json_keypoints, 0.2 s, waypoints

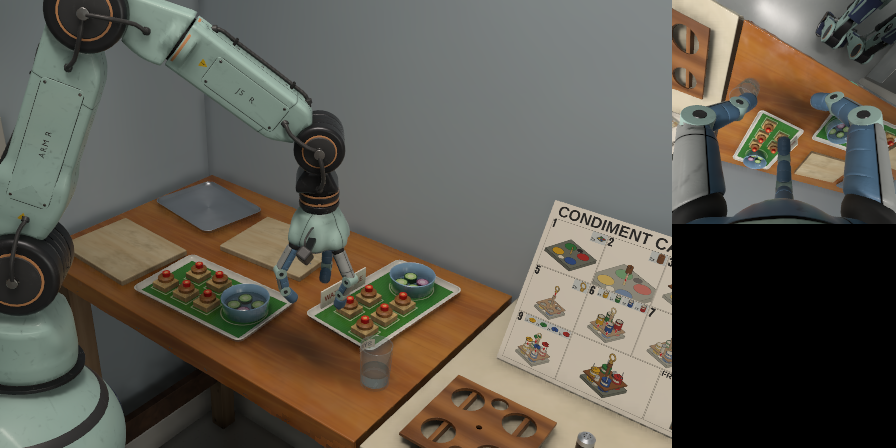R 271 -300 997, 1 -1 -100, 10 99 -1, 68, tips 0 -42 146, 36 21 147, -36 21 146. Base. Camera -535 -900 1663, 72 51 -48, 59 -81 3
{"arm": {"points": [270.4, -298.5, 1117.1, 266.7, -343.5, 997.4, 275.9, -255.6, 996.7], "thumb": [0.0, -42.5, 146.2], "index": [36.5, 21.2, 146.5], "middle": [-36.3, 21.0, 146.3]}, "base": [0.0, 0.0, 0.000]}

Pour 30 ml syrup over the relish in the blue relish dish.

{"arm": {"points": [267.6, -294.1, 1116.1, 263.5, -339.7, 996.6, 272.2, -251.7, 995.5], "thumb": [0.0, -42.3, 146.2], "index": [36.4, 21.0, 146.5], "middle": [-36.4, 21.0, 146.2]}, "base": [0.4, 0.1, 0.000]}
